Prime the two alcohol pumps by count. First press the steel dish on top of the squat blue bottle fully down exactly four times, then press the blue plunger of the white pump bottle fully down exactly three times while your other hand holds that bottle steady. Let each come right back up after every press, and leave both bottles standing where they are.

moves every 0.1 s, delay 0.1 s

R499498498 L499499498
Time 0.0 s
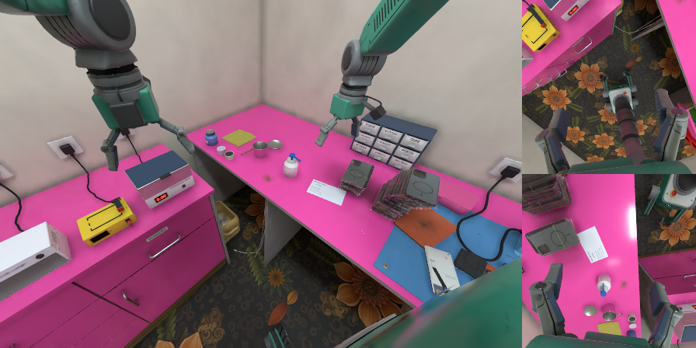C542 R559577370500600500408500460116e561468303 L449557320500600500592500540116e429467244 E477542

B501501498
B503503492
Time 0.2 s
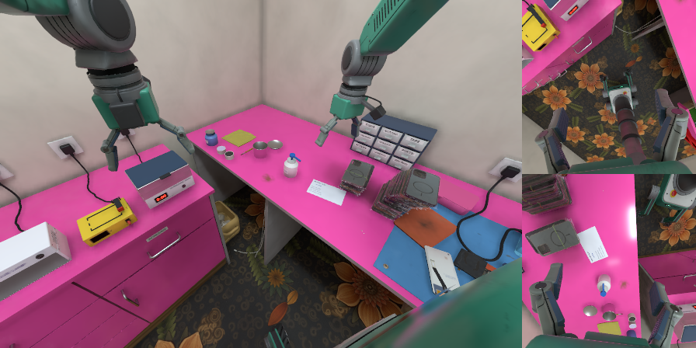C542 R559577369500600500408500460116e561468303 L449557320500600500592500540116e429467244 E477542

R500498499 B506505483
B509507475
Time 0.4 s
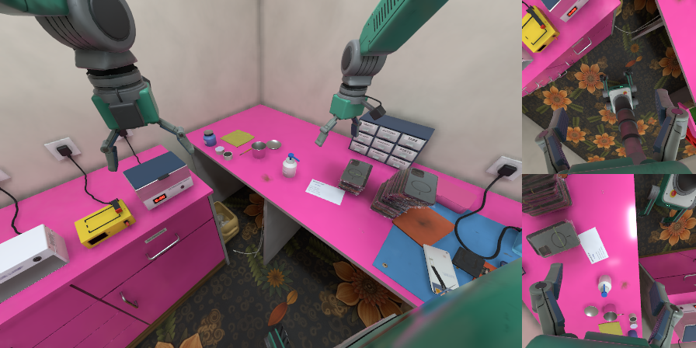C542 R559577369500600500408500460116e561468304 L449557320500600500592500540116e428467244 E477542

B512510467
B514513459
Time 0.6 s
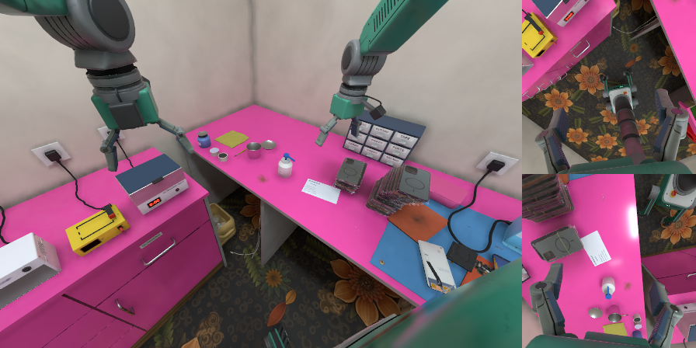C542 R559577370500600500408500460116e561468304 L449557320500600500592500540116e428467243 E477542

B517515451
L499498498 B520516444
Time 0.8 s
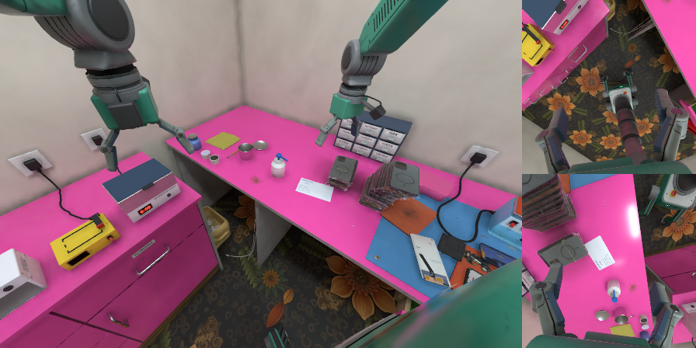C542 R559577369500600500408500460116e560468304 L448557319500600500592500540116e428467242 E477542

B523517438
B524519434
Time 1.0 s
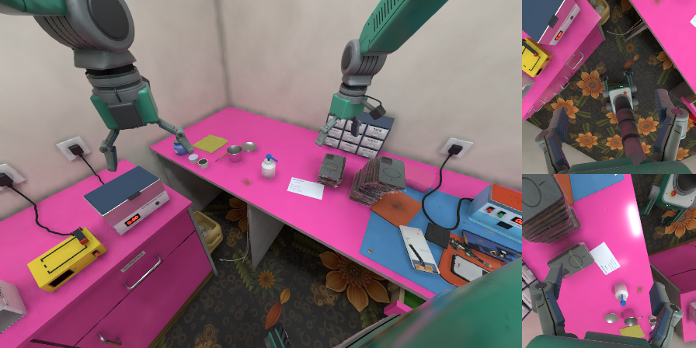C542 R559577370500600500408500460116e560468304 L449557320500600500592500540116e429467242 E477542

B526520429
B527521424
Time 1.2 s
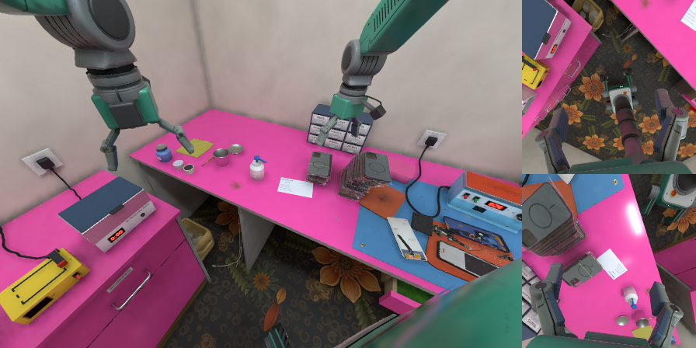C542 R559577370500600500408500460116e561468304 L449557320500600500592500540116e429467242 E477542

B529522421
B530523419
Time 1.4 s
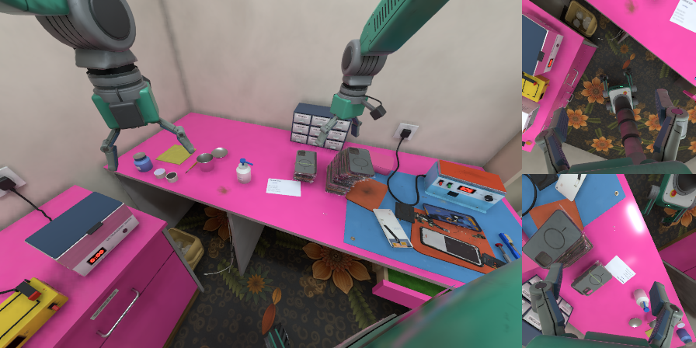C542 R560577370500600500408500460116e561468305 L449557320500600500592500540116e430467241 E477542

B530524418
B530524417
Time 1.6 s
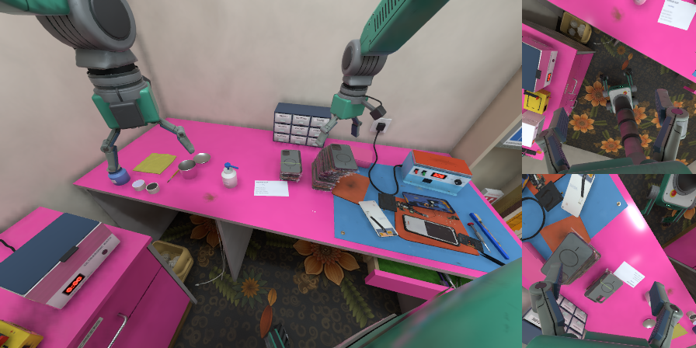C542 R560577370500600500408500460116e561468304 L449557320500600500592500540116e430467241 E477542

B530523417
B530523418
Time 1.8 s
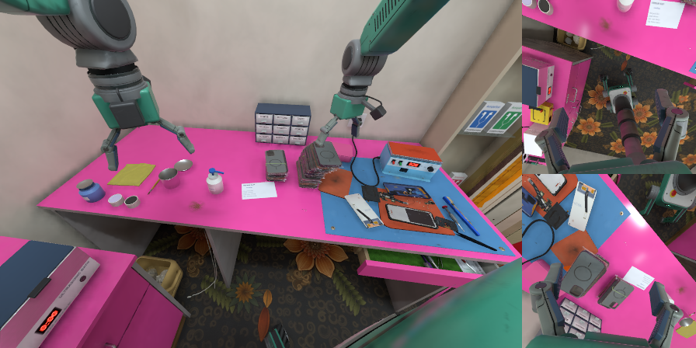C542 R560577370500600500408500460116e561468305 L449557320500600500592500540116e430467241 E477542

R500499499 B529522421
B528522424
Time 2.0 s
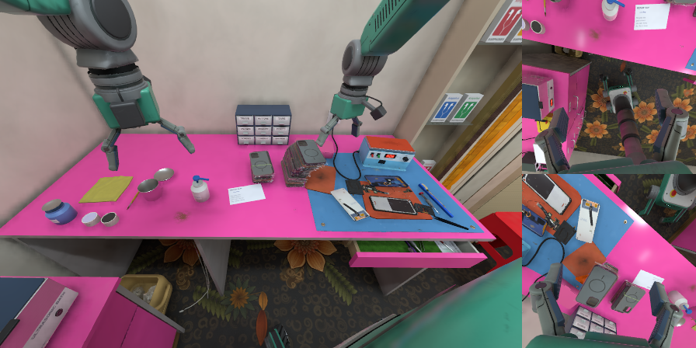C542 R560577370500600500408500460116e561468305 L449557320500600500592500540116e430467242 E477542

B526521427
B525520432
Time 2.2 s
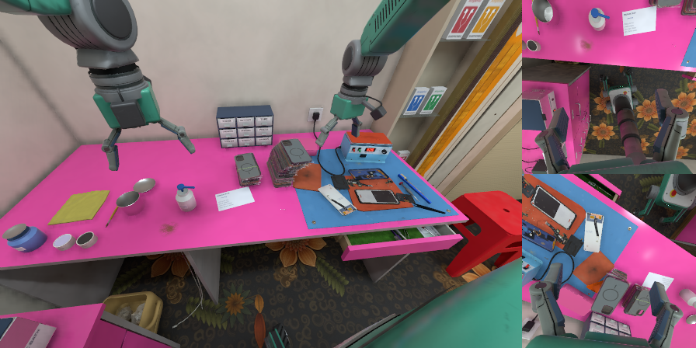C542 R560577370500600500408500460116e561468304 L449557320500600500592500540116e430467242 E477542

B523518437
B520516444
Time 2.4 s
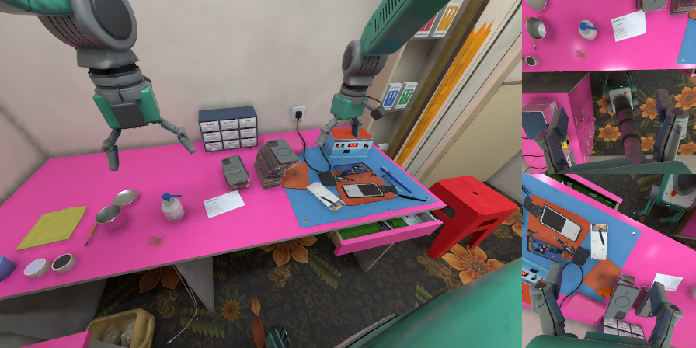C542 R560577370500600500408500460116e561468304 L449557320500600500592500540116e430467242 E477542

B518514450
B515512457
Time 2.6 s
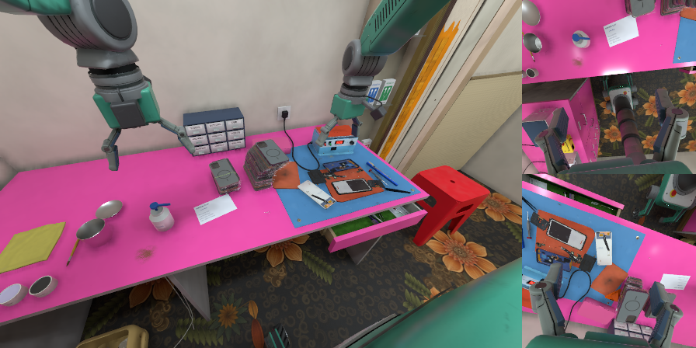C542 R560577370500600500408500460116e562468304 L449557320500600500592500540116e430467243 E477542

B512511464
B509508473
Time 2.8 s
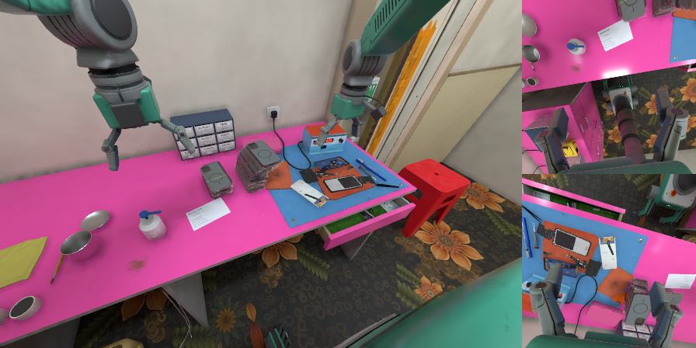C542 R560577370500600500408500460116e562468304 L449557320500600500592500540116e430467243 E477542

B507506481
B504503490
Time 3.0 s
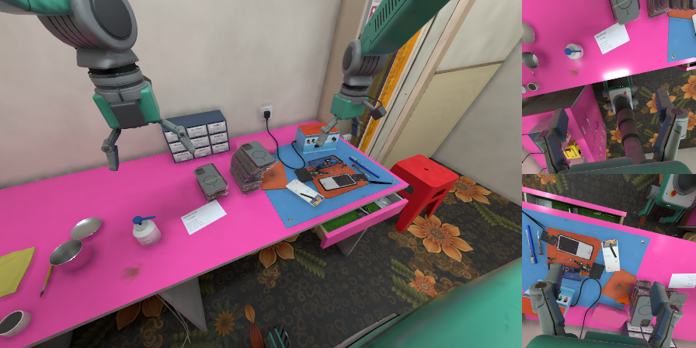C542 R560577370500600500408500460116e562468304 L449557320500600500592500540116e430467244 E477542

hold
hold
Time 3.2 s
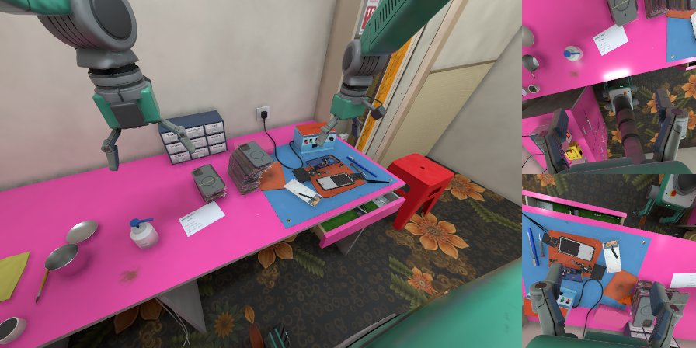C542 R560577370500600500408500460116e562468304 L449557320500600500592500540116e429467244 E477542

hold
E506500
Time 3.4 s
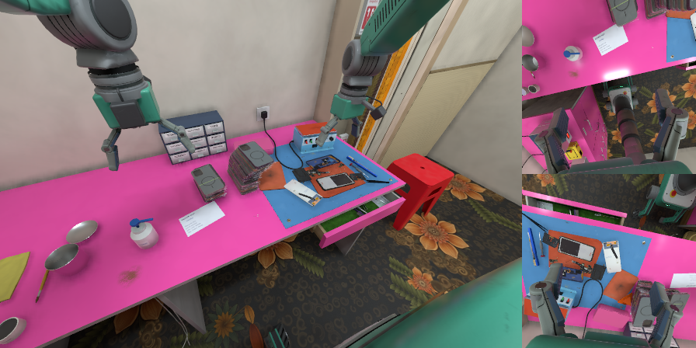C542 R560577370500600500408500460116e562468304 L449557320500600500592500540116e429467245 E477542

E525498
E555496
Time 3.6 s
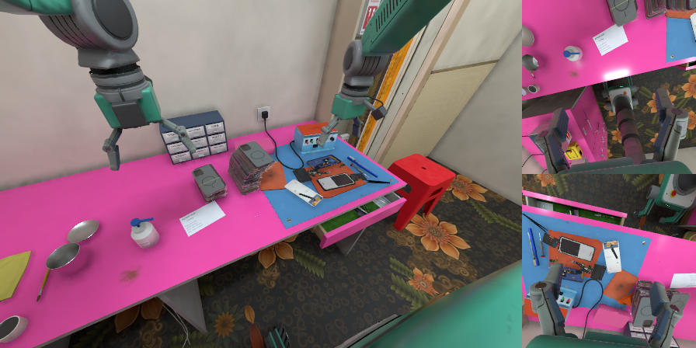C542 R561577369500600500408500462116e563468303 L450557320500600500592500538116e429467245 E477542

E588493
E618490
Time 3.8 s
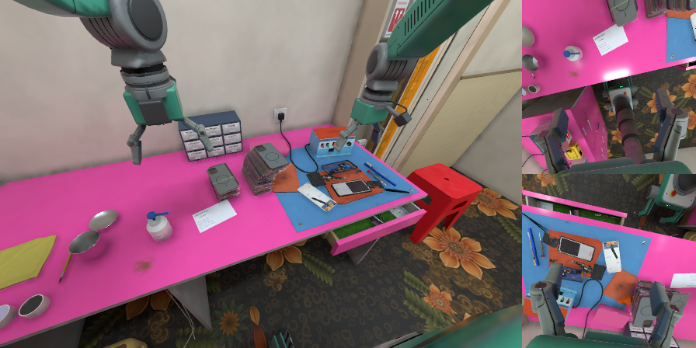C541 R578578360500600500404500473116e571468295 L462557326500600500596500527116e432467254 E484541

E638489
E647488
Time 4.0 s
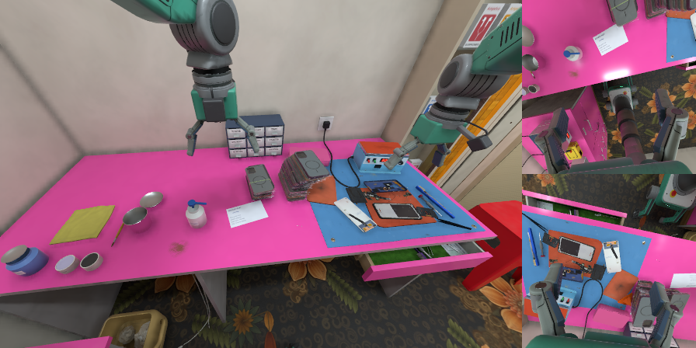C540 R610578336500600500400500498116e587469274 L489558332500600500600500502116e441468270 E499540

E643489
E628490
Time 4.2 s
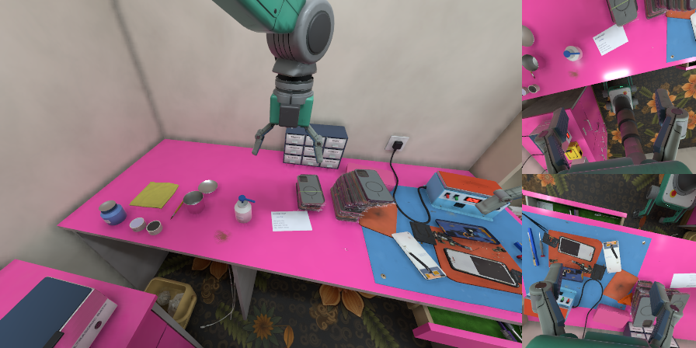C538 R640579296500600500405500530116e598470244 L523558330500600500595500470116e459468286 E517539

E602492
E568494
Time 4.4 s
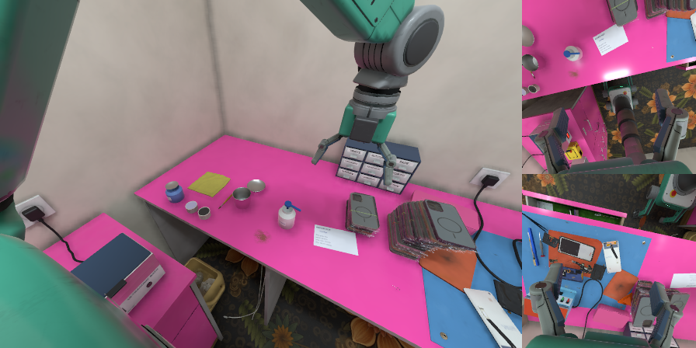C537 R654579255500600500417500555116e599470217 L551559320500600500583500445116e477469296 E533537

hold
hold
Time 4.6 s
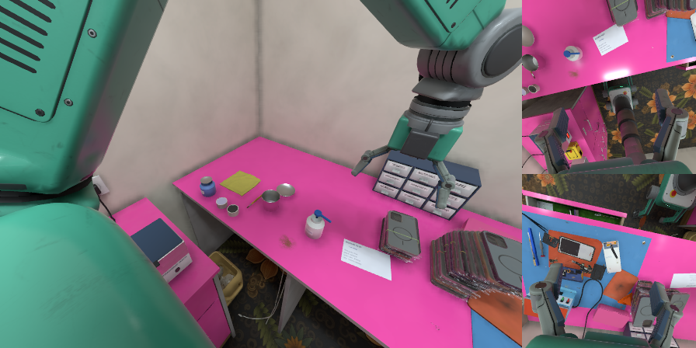C536 R656580232500600500425500567116e597470203 L565559311500600500575500433116e488469298 E542537

hold
hold
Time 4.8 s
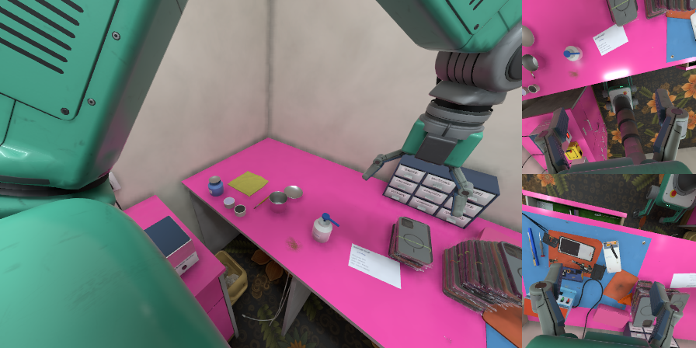C536 R656580228500600500427500569116e597470200 L567559309500600500573500431116e490469298 E543536

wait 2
R497498501 L497499501500500500493
R491498508500503503500 L489501508
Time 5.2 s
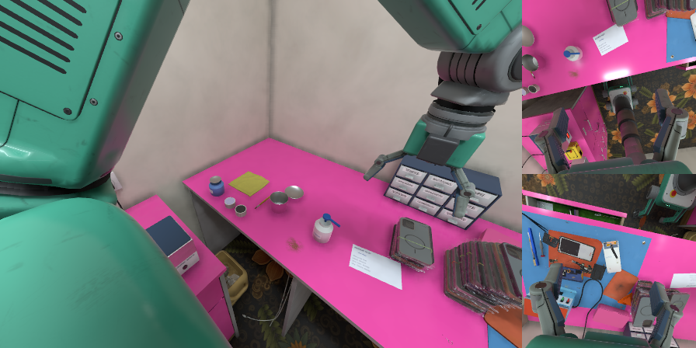C536 R656580227500600500428500569116e597471200 L567559309500600500572500431116e490469298 E543536

R483499518501507506500 L480503516500501500481
R475500528501510508500 L470505526
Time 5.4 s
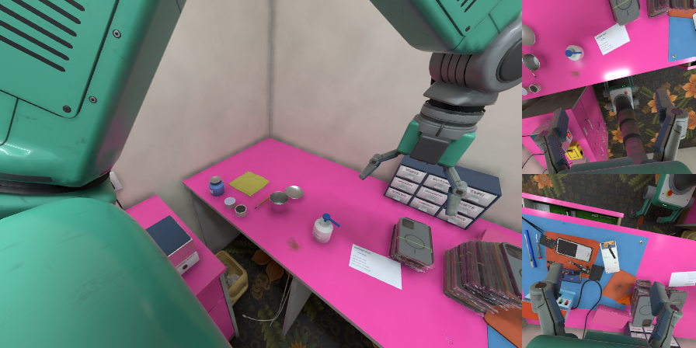C536 R654580230497600500430497571116e596471201 L565560312499600500572500431111e489469300 E543536

R469500534501513510500 L463507532500502500483
R466500537502514512500 L460508535
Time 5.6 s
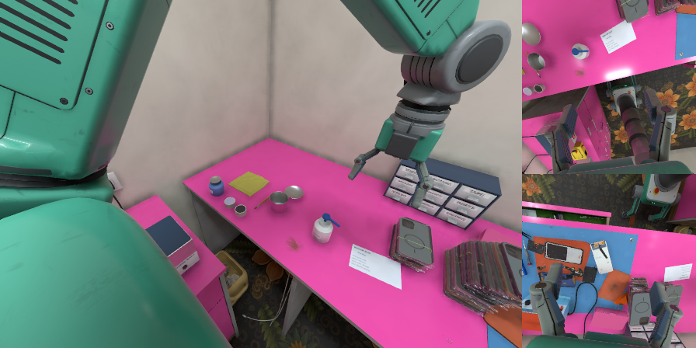C536 R649580236490600502436493577116e595471203 L558561318500600500572500430093e485468303 E543536

R466500537502514513500 L460508534500502500486
R468501536502514513500 L461508533500502500500e475501523
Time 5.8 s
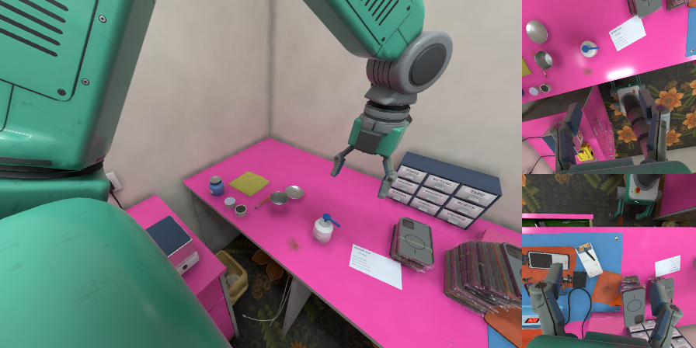C536 R642581244482598504446486583116e595473206 L550564325500600500571500429081e479467306 E543536

R468503536502514512500 L461509533500502500487e475503523
R468504536502514512500 L461509534500502500500e476504521
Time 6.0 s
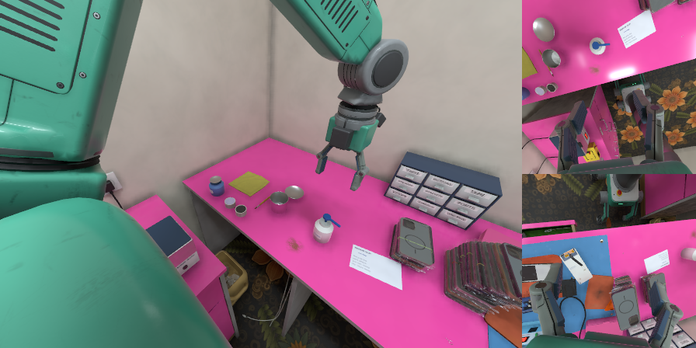C536 R635581252473596508457481588116e595474209 L542566332500600499569500428068e473466311 E543536

R468503536502514512500 L461509534501502500487e476505520
R468504535502514513500 L461510533e476506520
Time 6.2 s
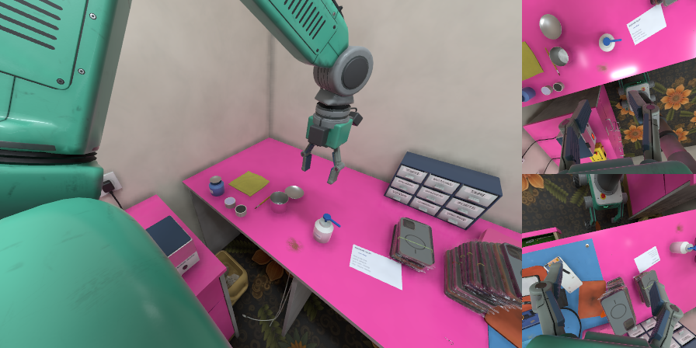C536 R629583260466593512468477592116e596476212 L534568340500600499568499427056e467467315 E543536

R468505536502514513500 L461510533501502501487
R468506536502514512500 L462511533
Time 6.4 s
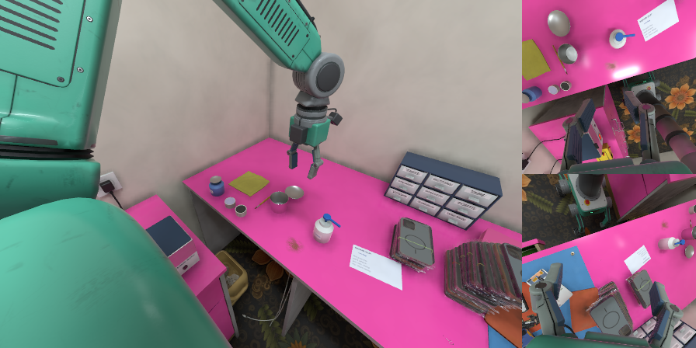C536 R622584268458589517480473594116e596478215 L526571347500600500568500426043e461468319 E543536

R468506535502514512500 L463511533500502500487
R469507535502514512500 L463512532500502500500
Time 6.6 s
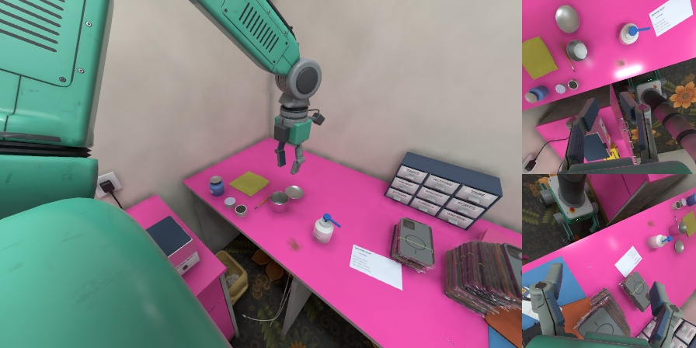C536 R615585276453585522493471595116e597481217 L518573354500600500566500425031e456469323 E543536

R470509535502514512500e505517515 L462512532500502500487
R470510535503514512500e505518515 L462513532
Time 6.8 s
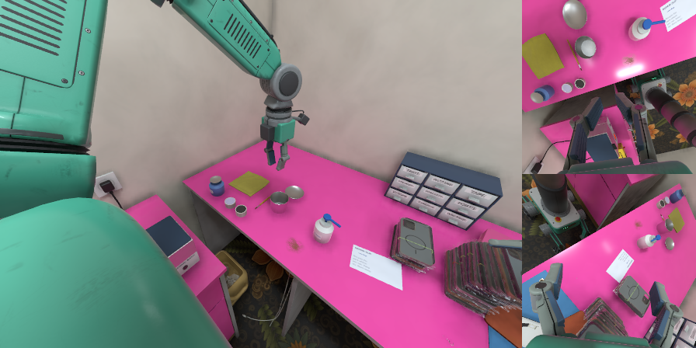C536 R609587283448581528505470595116e598483220 L510576361500600499565499424019e450471326 E543536

R470511534503514512500 L462513533501501501489
R471512534502514512500 L463514532501502501500e479517517
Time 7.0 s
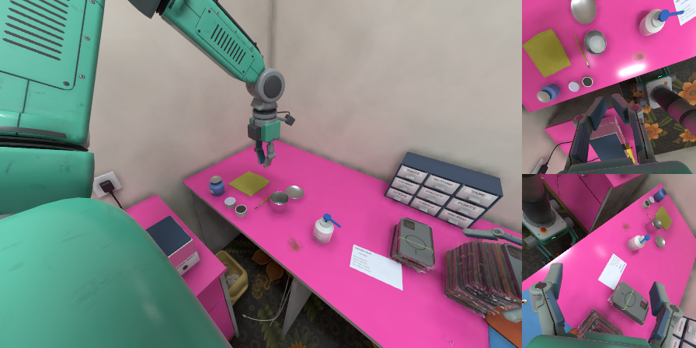C536 R602590291444575535518470594116e598486223 L502580368500600499565499424006e445474330 E543536

R472514533502514512500 L464514531e478519518
R473516533502514512500 L465515531501502500500
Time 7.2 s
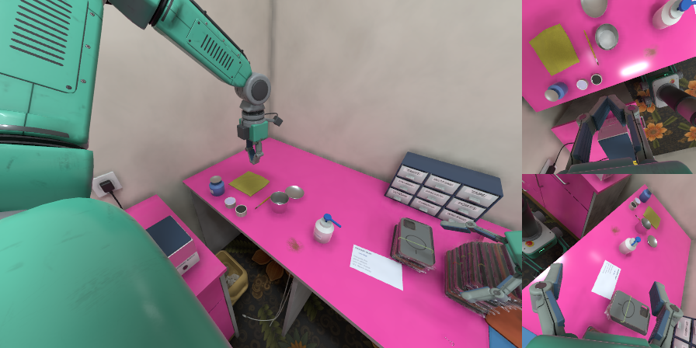C536 R596593299442570542530471591116e600490225 L494583376500600499563499422000e440477333 E543536

R474518532502514512500 L465516530501502500500
R474520531502515512500 L465518530501502500500
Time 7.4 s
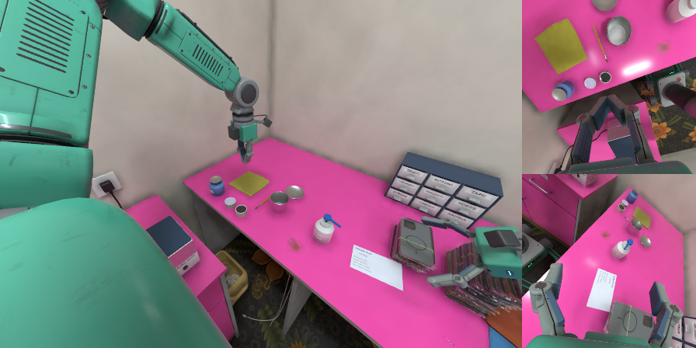C536 R590597306440564548542474587116e602495228 L486587383500600500562499422000e435481336 E543536

R475522530503515512500e511535513 L465518530
R476525529503514512500 L465520530501502501500
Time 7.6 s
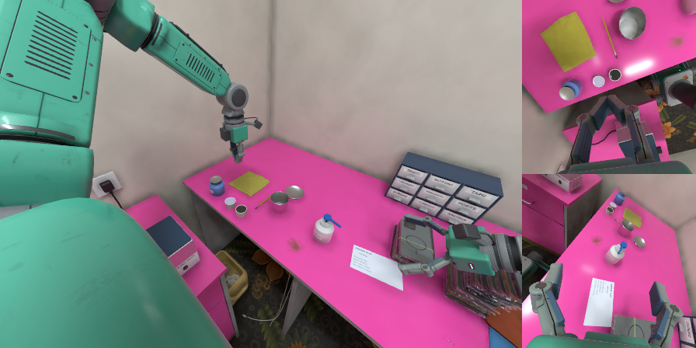C536 R584601313440558555553477581116e604502230 L479591389501600500561499421000e431486339 E543536

R478528528502514512500 L466521529
R480531526502515512500 L467524528500502500500e487530516
